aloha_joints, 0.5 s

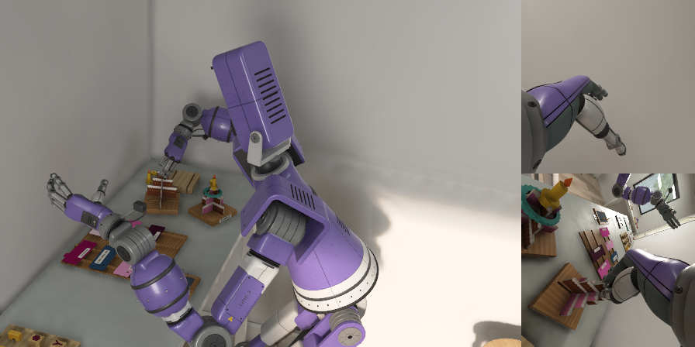R joints -6 68 45 95 118 -80 -109, 395 -457 128, 50 4 -87, 2 100 6, 1, tips 15 37 124, 25 53 126, 7 53 125, -11 43 56. L joints 56 27 1 122 63 -42 74, 549 133 412, 28 -95 17, -93 -31 -22, 96, tips 15 12 123, 21 -106 124, 4 -106 125, -13 -107 122. Torso joints 407. Base. Camera 255 1474 1166, -9 -88 -47, -100 5 8
[0.985, 0.468, 0.026, 2.121, 1.100, -0.726, 1.291, 1.00, 0.015, 0.012, 0.123, 0.021, -0.106, 0.124, 0.004, -0.106, 0.125, -0.013, -0.107, 0.122, -0.100, 1.192, 0.779, 1.657, 2.053, -1.401, -1.897, 0.01, 0.015, 0.037, 0.124, 0.025, 0.053, 0.126, 0.007, 0.053, 0.125, -0.011, 0.043, 0.056, 0.407, 0.000, 0.000, 0.000]

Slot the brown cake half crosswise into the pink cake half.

[0.985, 0.468, 0.026, 2.120, 1.100, -0.725, 1.291, 1.00, 0.015, 0.012, 0.123, 0.021, -0.106, 0.124, 0.004, -0.106, 0.125, -0.013, -0.107, 0.122, -0.143, 1.116, 0.836, 1.725, 1.971, -1.428, -1.913, 0.19, 0.016, 0.030, 0.124, 0.024, 0.064, 0.126, 0.006, 0.063, 0.125, -0.010, 0.041, 0.062, 0.407, 0.000, 0.000, 0.000]
